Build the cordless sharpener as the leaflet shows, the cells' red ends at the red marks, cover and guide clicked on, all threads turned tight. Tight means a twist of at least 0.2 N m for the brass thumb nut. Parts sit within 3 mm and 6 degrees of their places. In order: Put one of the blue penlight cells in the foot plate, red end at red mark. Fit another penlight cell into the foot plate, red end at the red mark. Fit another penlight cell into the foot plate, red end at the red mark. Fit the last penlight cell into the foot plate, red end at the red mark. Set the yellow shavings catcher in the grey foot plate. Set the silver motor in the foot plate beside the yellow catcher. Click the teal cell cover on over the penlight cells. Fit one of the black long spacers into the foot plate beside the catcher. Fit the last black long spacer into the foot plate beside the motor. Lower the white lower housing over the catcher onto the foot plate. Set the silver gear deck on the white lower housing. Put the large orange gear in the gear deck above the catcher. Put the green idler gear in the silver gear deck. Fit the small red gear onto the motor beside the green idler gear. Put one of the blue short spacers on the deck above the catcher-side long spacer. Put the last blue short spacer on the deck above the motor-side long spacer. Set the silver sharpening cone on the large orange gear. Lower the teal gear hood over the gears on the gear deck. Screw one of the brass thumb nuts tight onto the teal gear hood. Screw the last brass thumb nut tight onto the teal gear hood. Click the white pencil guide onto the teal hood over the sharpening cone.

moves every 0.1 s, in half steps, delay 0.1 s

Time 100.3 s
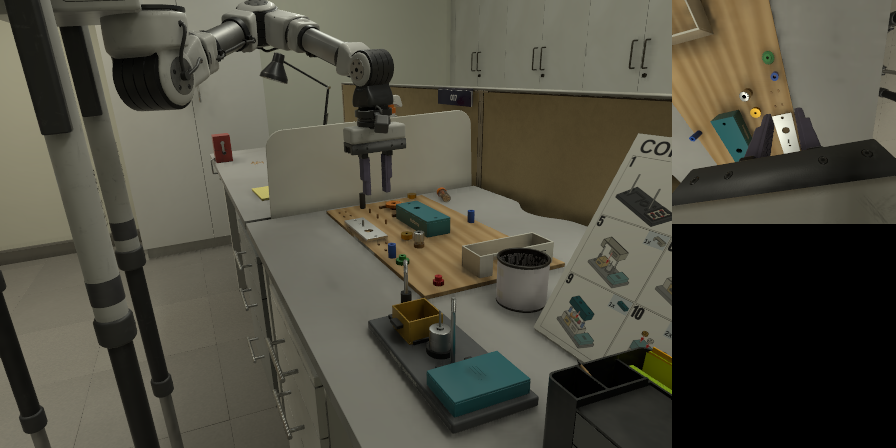C519 R515563484500600499406499467030e451476542

R493500625
R491500626
R491500626
R491502626
R493508625
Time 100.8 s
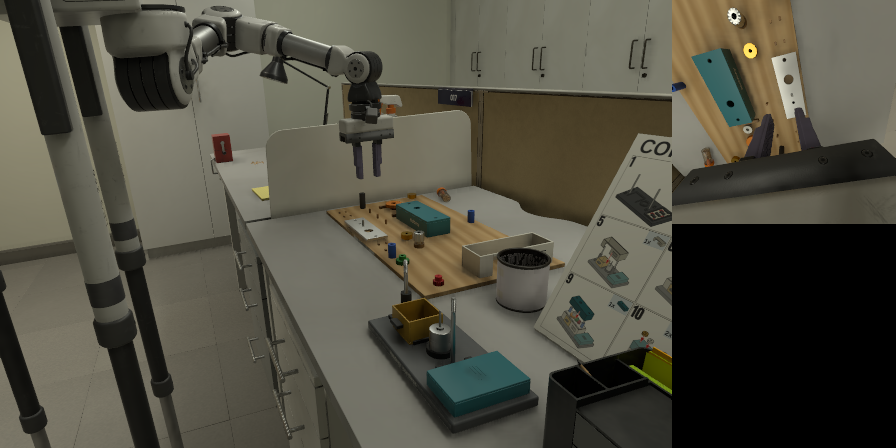C519 R513563517500600499406499467030e431478547

R493522625
R493544625
R494560616
R494568601
R494558572
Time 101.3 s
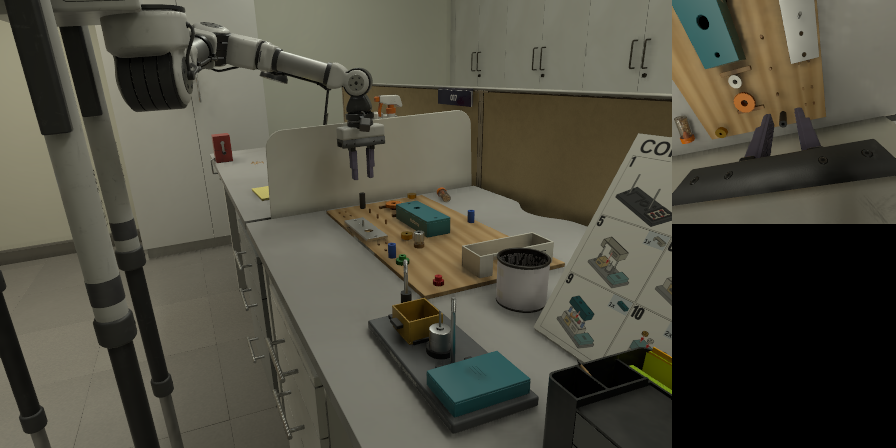C519 R511575548500600499406499467030e425488549

R499536542
R501516517
hold
R500502500
hold
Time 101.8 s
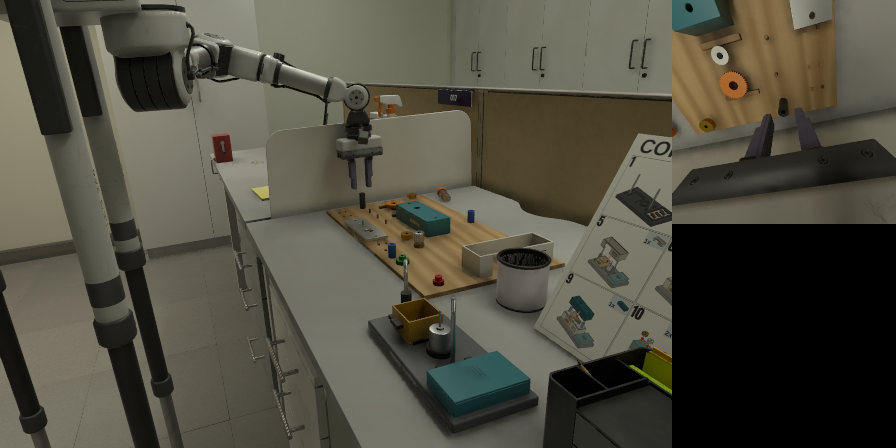C519 R511581554500600499406500467030e425491550

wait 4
R502506499
R502514499
R502530499
R500538500
R500534500
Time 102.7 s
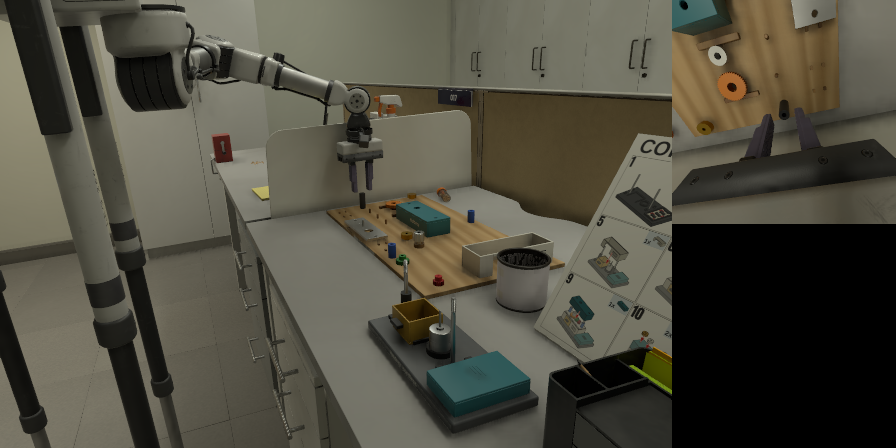C519 R511586554500600499406500467030e426494550

R500522500
R500510500
hold
hold
R500500500500500500482
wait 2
